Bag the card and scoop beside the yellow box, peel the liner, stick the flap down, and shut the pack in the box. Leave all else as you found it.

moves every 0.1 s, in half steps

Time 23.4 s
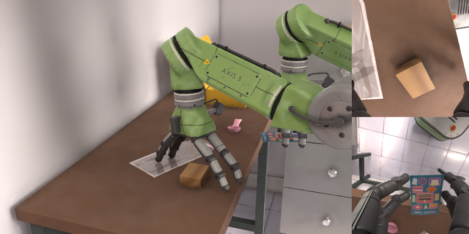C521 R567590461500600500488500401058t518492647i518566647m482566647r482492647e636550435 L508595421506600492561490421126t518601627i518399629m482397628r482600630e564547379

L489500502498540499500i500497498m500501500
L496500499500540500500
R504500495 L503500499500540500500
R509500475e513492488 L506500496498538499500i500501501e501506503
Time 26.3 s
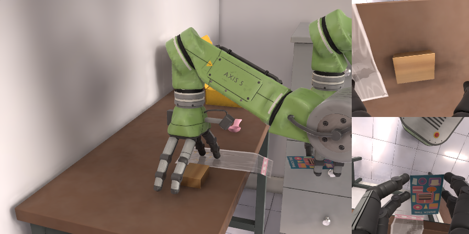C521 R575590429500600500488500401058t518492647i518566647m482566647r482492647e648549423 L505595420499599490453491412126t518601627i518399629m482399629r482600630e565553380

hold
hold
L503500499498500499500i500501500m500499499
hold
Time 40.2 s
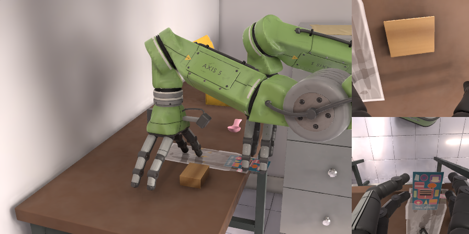C521 R545593439500600500463500407066t518492647i518574647m482574647r482492647e621543428 L495596424499599490452490413126t518601627i518397628m482396627r482600630e557546384

Lm500502501
hold
Lm500502501
Lm500502501
hold
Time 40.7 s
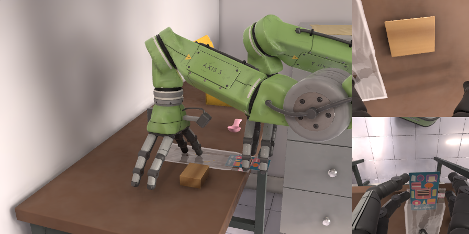C521 R546593439500600500463500407066t518492647i518574647m482574647r482492647e621543428 L495596424498599490452490413126t518601627i518397629m482398629r482600630e557546384

R506496502
R509492503
R514488496 Lm500499499
R517486487
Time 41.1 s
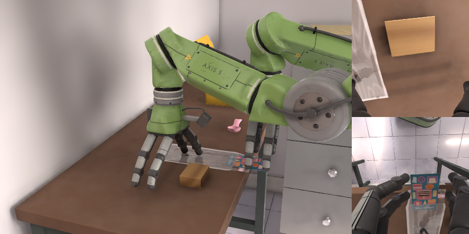C521 R547591438500600500463500407066t518492647i518574647m482574647r482492647e622543428 L495596424499600490452491413126t518601627i518397629m482399629r482600630e557546384

R523492478
R525498471 Lm500499499
R527502465 Lm500499499
R527504465
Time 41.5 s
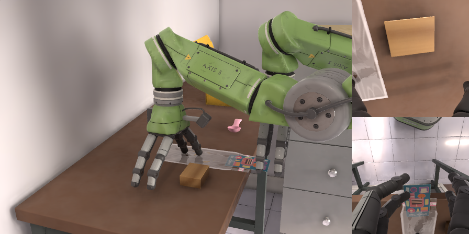C521 R552591432500600500463500407066t518492647i518574647m482574647r482492647e627544426 L495596424499599490452491413126t518601627i518397629m482398629r482600630e557546384

R529504466 Lm500498499
R528502468
R521502478 Lm500499499
Lm500501500
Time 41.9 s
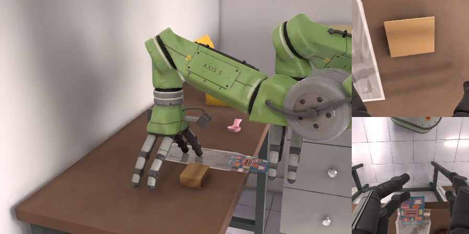C521 R557592427500600500463500407066t518492647i518574647m482574647r482492647e632545423 L495596424499599490452490413126t518601627i518397629m482396627r482600630e557546384

Lm500502501
hold
hold
hold
Rt500489500i500498500m500498500r500490500
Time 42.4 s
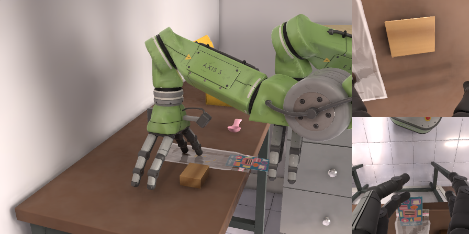C521 R557592427500600500463500407066t518492647i518574647m482574647r482492647e632545423 L495596424499599490452490413126t518601627i518397629m482398629r482600630e557546384

Ri500487504m500487504
Rt500491500i500480505m500480505r500490500
Ri500480504m500480504
Ri500480503m500480503
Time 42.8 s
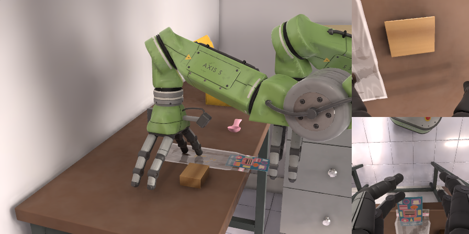C521 R557592427500600500463500407059t518481647i518556651m482556651r482482647e632545423 L495596424499599490452491413126t518601627i518397629m482398629r482600630e557546384

Ri500480501m500480501
Ri500480500m500480500
Ri500484499m500483499
Ri500488498m500487498
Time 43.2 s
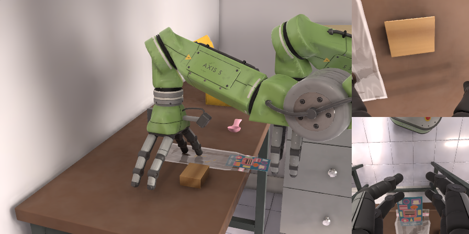C521 R557592427500600500463500407037t518481647i518533652m482533652r482481647e632545423 L495596424499599490452491413126t518601627i518397629m482398629r482600630e557546384

Ri500491498m500491498
Ri500493497m500493497
Ri500494497m500494497 Lm500499499
Ri500494497m500495497
